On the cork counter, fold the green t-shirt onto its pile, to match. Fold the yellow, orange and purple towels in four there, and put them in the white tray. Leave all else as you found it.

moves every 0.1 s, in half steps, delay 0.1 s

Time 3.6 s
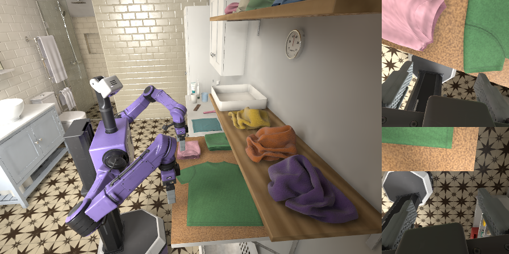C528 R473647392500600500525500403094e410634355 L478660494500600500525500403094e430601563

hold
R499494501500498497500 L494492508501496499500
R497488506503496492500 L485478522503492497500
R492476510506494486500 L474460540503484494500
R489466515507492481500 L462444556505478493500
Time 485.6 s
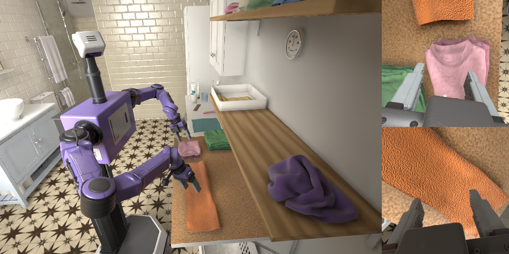C528 R495674425538593499572470437070e433607354 L484661515533594491411535531061e430605596

R502512601505536514500e582510591 L503482554500530506500
R500512599504536513500e574506595 L501482555500530506500
R500512599505536514500e566504597 L501482555498530507500
R500512599505536514500e558504601 L503482557500530508500
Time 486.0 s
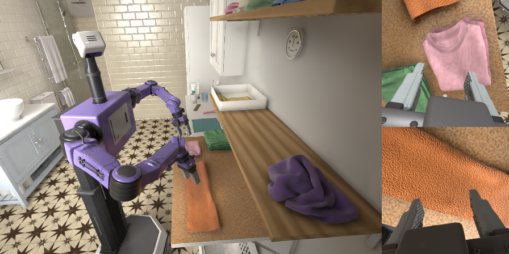C528 R496676442528596494558478422070e447609370 L484658525527595485417531547061e419599600

R500512599505536514500e549504599 L503482554500530508500
R500512599505536514500e541506603 L501482555500530508500
R500510599505536514500e533506602 L501482555500532508500
R502510601505536514500e526506606 L501482555501532507500
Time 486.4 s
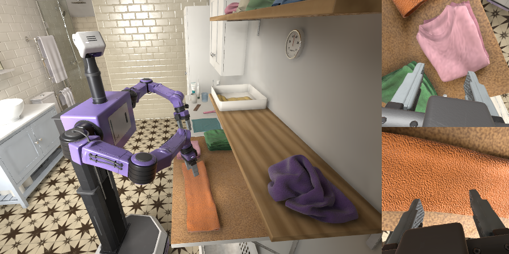C528 R496678458519598491543484411070e454609384 L485655533520596480425528560061e414597602

R500510602505536514500e517508606 L501484555501532507500
R502510601505536514500e511508611 L501484555501530507500
R499510598505536514500e503510608 L501484555500530508500
R501508585505530512500e496510595 L502484547501526507500
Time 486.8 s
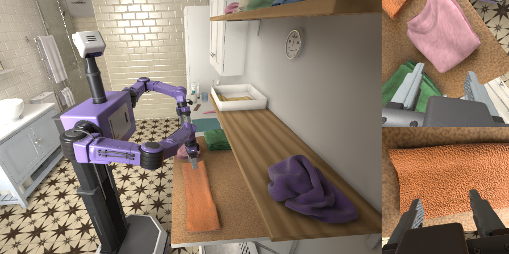C528 R496680476507599490523489403070e457610404 L485652543512597477437525573061e409595602

R501508567504524507500 L501486537500520506500
R502504538503514503500 L499492520500512503500
R501502516
hold
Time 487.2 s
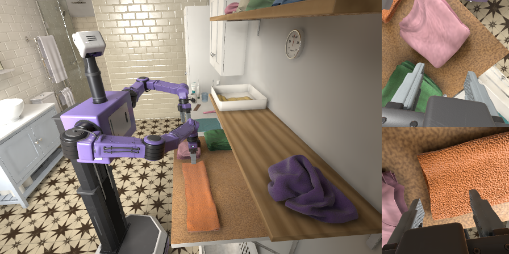C528 R496681487501600491509491401070e456612419 L485650550506597476445523580061e408594602

hold
hold
hold
hold
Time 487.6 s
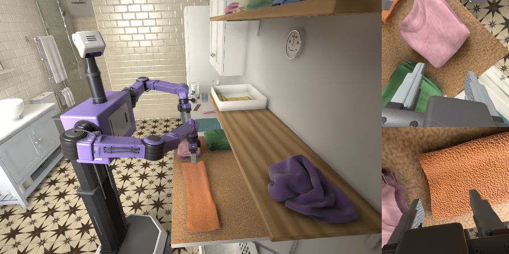C528 R496681487501600492509492401070e456612419 L485650549506597476445523580061e408594602

R500508500
R500518500
R500532500501500501500
R501540499
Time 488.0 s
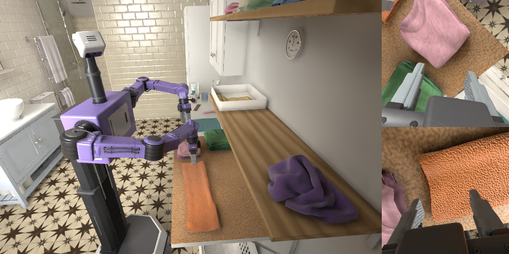C528 R496683487501600492510492401070e456612419 L485650549506597476445523580061e408594602

R501546499e493528507
R500544500e491530508
R500538500
R500528500
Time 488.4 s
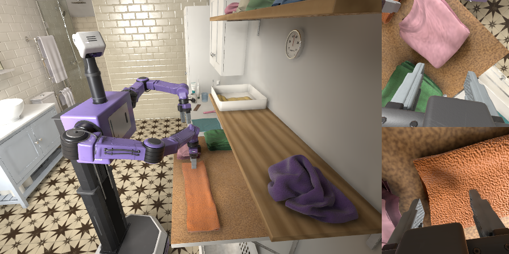C528 R496691487500600492510492401070e455616420 L485650549506597476445523580061e408595602

R499518499
L500500500
hold
hold
R500502500500498500495
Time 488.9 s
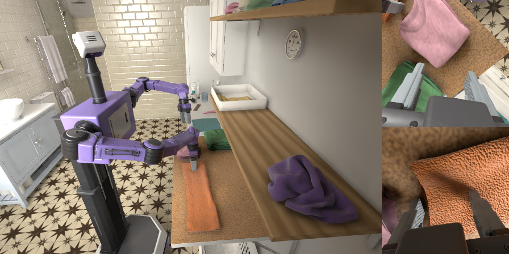C528 R496694487501600492510492401070e454618421 L485650549506597476445523580061e408595602

hold
R500500500501500501495
R500502500
R500502500501500501495
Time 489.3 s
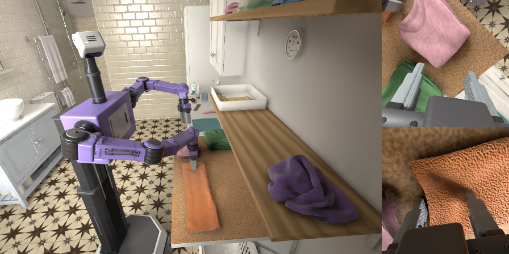C528 R496694487501600492510492401061e454618421 L485650549506597476445523580061e408595602

R499504501
R499504501501500499495
hold
R500504503501500499495
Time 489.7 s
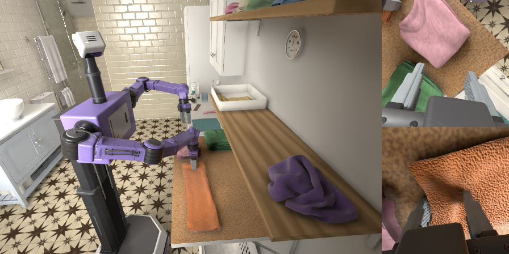C528 R496694487501600492510492401051e454618421 L485650549506597476445523580061e408595602

R500504503501500501500
R500504503501500501495
hold
R500504503503500500495
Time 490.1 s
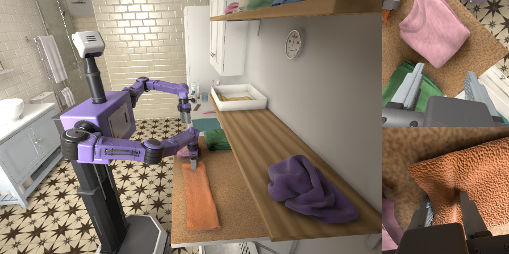C528 R496694487501600492510492401042e454618421 L485650549506597476445523580061e408595602

hold
R498504504503500500495
hold
R498504504500500500495
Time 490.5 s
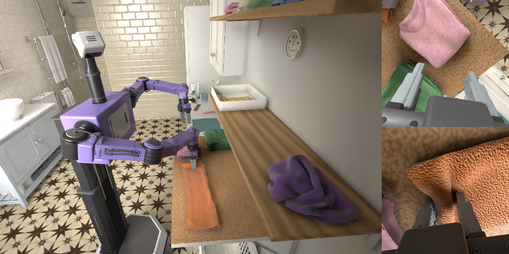C528 R496694487501600492510492401034e454618421 L485650549506597476445523580061e408595602

hold
R498504504501500501495
hold
R500506503503500500495
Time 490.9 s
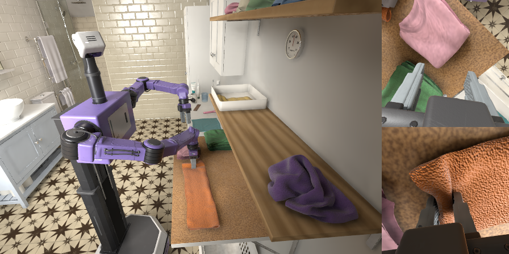C528 R496694487501600492510492401025e454618422 L485650549506597476445523580061e408595602

hold
R500506500500500500495
R499504501
R499504501501500501495
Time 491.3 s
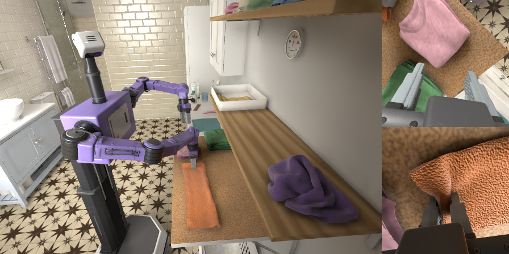C528 R496694487501600492510492401018e454618421 L485650549506597476445523580061e408595602

hold
R499506501501500501495
hold
hold
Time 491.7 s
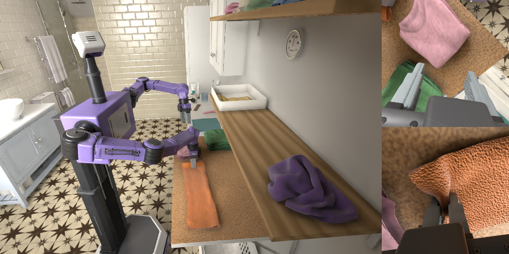C528 R496694487500600492510492401014e454618421 L485650549506597476445523580061e408595602

R500506503
R500506503500500500496
R500504503500500500505
hold
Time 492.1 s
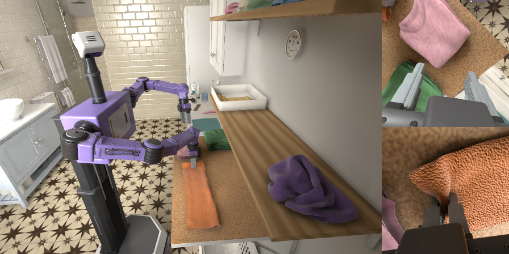C528 R496694487500600492510492401013e454618422 L485650549506597476445523580061e408595602

R499506501503500500505
hold
R499506501500500500505
R499506501500500500500
hold
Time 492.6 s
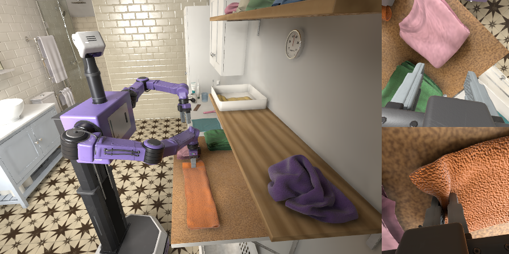C528 R496693487501600493510493401012e454618421 L485650549506597476445523580061e408595602

hold
hold
R500486497503500500504
R499468496507498502500
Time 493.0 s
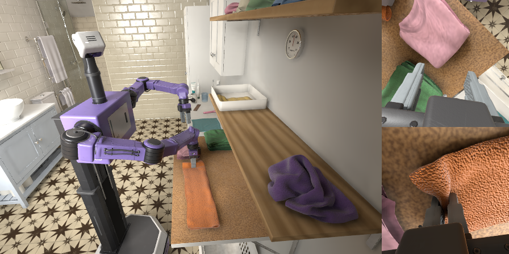C528 R496693487501600493510493401012e455617421 L485650549506597476445523580061e408595602

R500442492510498502504
R501424486513500502504e513470445
R501416475514500501500e512468435
R503416465515500502500e508470428
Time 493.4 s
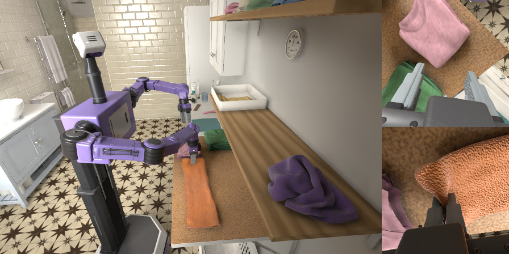C528 R496681484500600500510500401009e457612411 L485650549506597476445523580061e408595602

R507418456514500504500e504468427
R505420452514500504500e501472429
R506424449513500502500
R506430444515500502500
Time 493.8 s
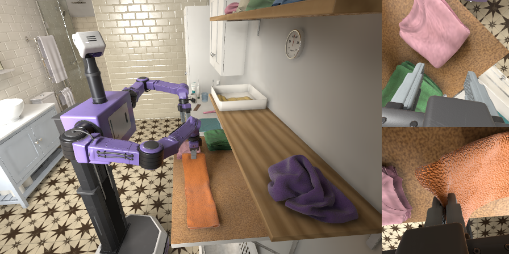C528 R497669478499600507510507401009e458608402 L485650549506597476445523580061e408595602

R508438437515500502500
R508446428517500504500e479490417
R508448425517500504500e473494416
R507454421517500504500e470502422
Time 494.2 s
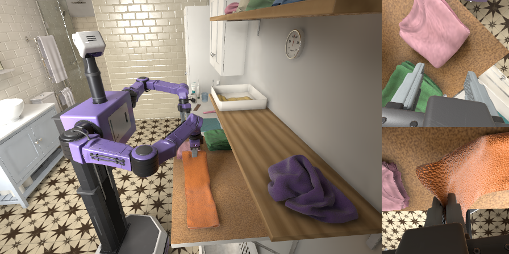C528 R498658466498599517510517402009e455604388 L485650549506597476445523580061e408594602

R507464418515500502500e466504423
R509478414515500502500e460506423
R509488411515500502500e458514430
R509490411515500502500
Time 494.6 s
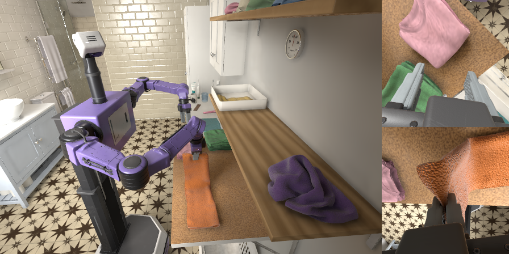C528 R500652450497596527510527404009e448605370 L485650549506597476445523580061e408595602

R507498413515500502500
R509506414517500501500
R509516414518500502500e456522451
R509522414518500502500e454526455
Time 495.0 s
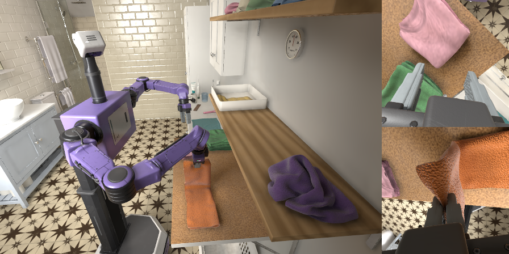C528 R502652436497593535510536407009e442606362 L485650549506597476445523580061e408594602

R509530417518500502500e454530461
R507532418517500501504e459522467
R507540424517500501500e463524474
R507548430517500501500e468526480
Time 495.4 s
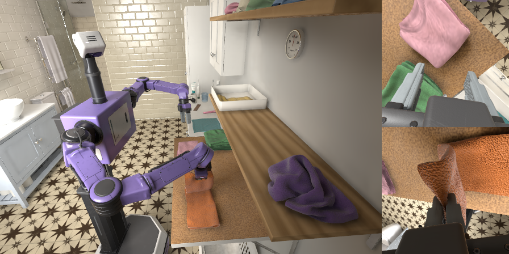C528 R503657421495589545510545411009e434611355 L485650549506597476445523580061e408595602

R506558435518500502500e472530487
R508562437517500501500e479530492
R506566441515500502500e485528498
R506570446515502502500e489530502
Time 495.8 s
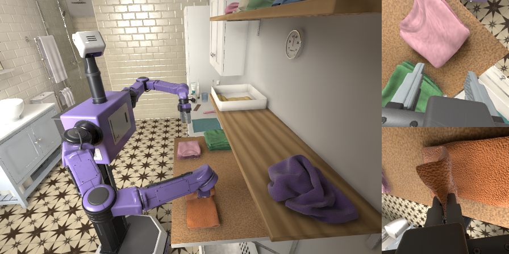C528 R505669408494583555509555417009e428617352 L485650549506597476445523580061e408595602

R504576456514502501500e493532507
R503580465511500501500e498534513
R501572475508500500500e502530514
R501558483e505524514
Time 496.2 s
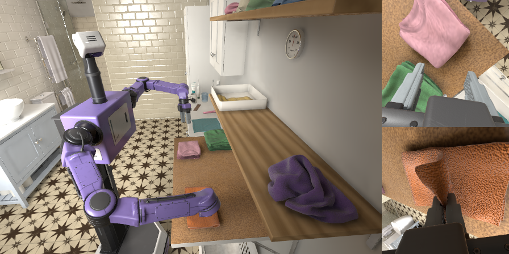C528 R505682401493579561509562422009e428623354 L485650549506597476445523580061e408595602

R499534490
hold
hold
R500500500
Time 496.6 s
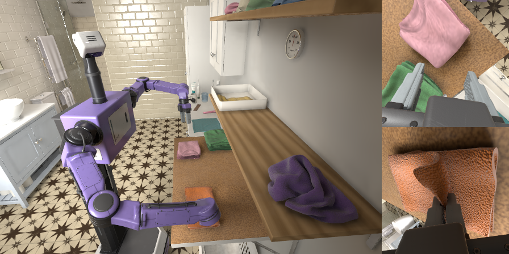C528 R505687400494578562508562422009e428624355 L485650549506597476445523580061e408594602

hold
hold
R500500500500500500527
hold
hold
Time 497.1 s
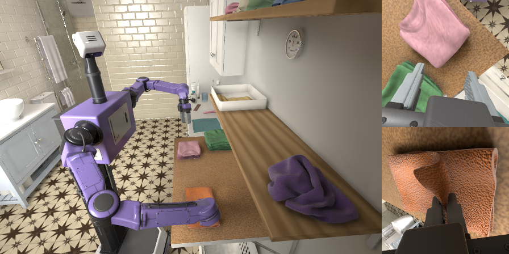C528 R505687400494578562508562422036e428624355 L485650549506597476445523580061e408594602

hold
hold
hold
hold
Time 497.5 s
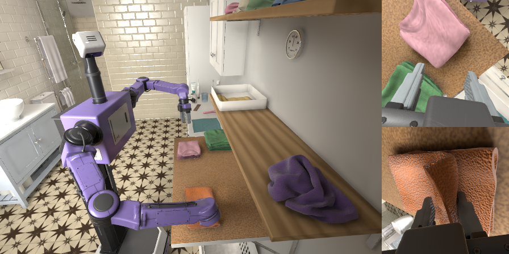C528 R505687400494578562508562422036e428624355 L485650549506597476445523580061e408594602

hold
R501472483497500500500
R500444465493500498500
R503418452490500498500
R498414453489500499500e490462477
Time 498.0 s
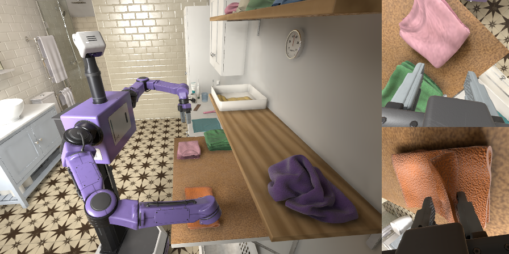C528 R506681396494580560508560420036e427622353 L485650549506597476445523580061e408594602

R498412459490500501500
R498418464490500501500
R498442477
R499472487
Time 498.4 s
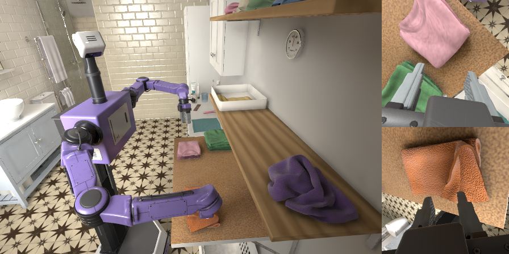C528 R505666389495584555508555417036e425615349 L485650549506597476445523580061e408594602

hold
R500500500
hold
hold
R499498501500500497540 L500500497
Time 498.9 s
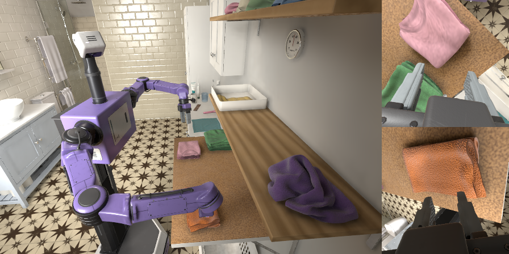C528 R505664388494584554508554416036e425613349 L485650549506597476445523580061e408594602

R499484501500496494540 L502502482500504500500
R496466501502490490540 L505506461501508499500
R496444501504484483511 L508512434500514497500
R491430502505480479500e481486485 L512514414502518496500
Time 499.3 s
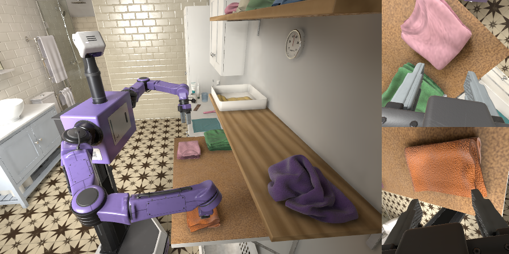C528 R505661388496584554512554417078e424612348 L485650547506597476447523581061e410595602

R491422502506476476500e482486486 L512516403502520496500
R490418504506476476500e484486488 L511516399502520496500
R490418504506476476500e484480488 L511516399500520497500
R490418504506476476500e485482489 L512516400499520496500
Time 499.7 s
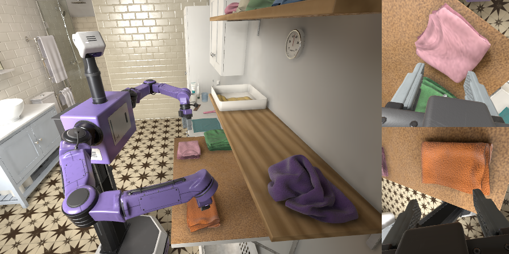C528 R503648389500583556530554421080e421609345 L487653531505597477457523587061e422600599

R490418504506474476500e490482492 L514516402500520494500
R490418504507474475500e495484494 L512516400500520494500
R490418504507476475500e495482494 L512516400500520494500
R490420504506476476500e493486495 L512518400500520494500
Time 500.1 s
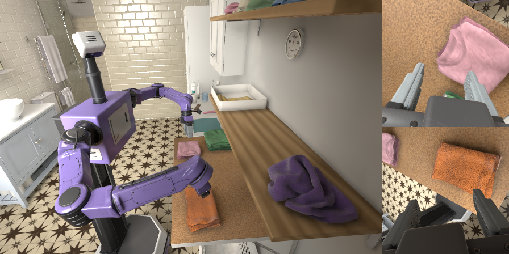C528 R501632389504580560552550431080e418605343 L490657511504597476470524593061e440606590

R490416504506476476500 L512516400500520494500
R491418505506476476500 L512518400500520497500
R498418507508478474500 L514520402500516497500
R507420510510482472500 L515524403
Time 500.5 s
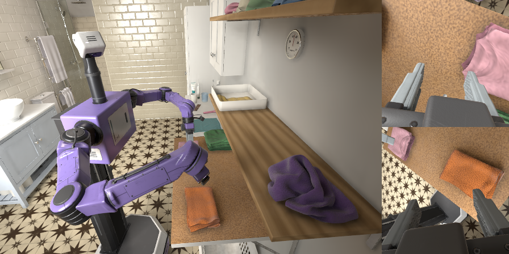C528 R500619390506578563567543440080e418603343 L492659495504597477481524595061e450609582

R514418512511484471500 L516528405499504499500e551528425
R516418515511484471500e512476505 L515530406499502499500e545528422
R518418517511484471500e512470505 L515532406499504499500e541528417
R518418517511484471500e511470506 L515530406
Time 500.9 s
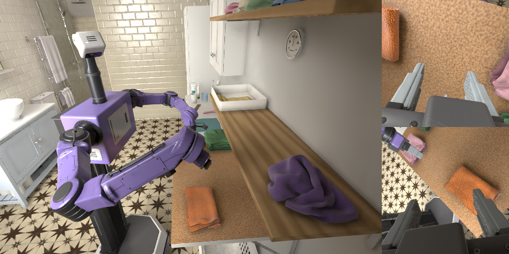C528 R502604392512572569580534450080e419600343 L495664477503597476486524596061e461613568

R516418515511484471500e517478509 L515530403
R515418514511484471500 L515530403499502499500
R516416515511484471500 L516532405
R518416514511486471500e521474514 L516532405500502500500
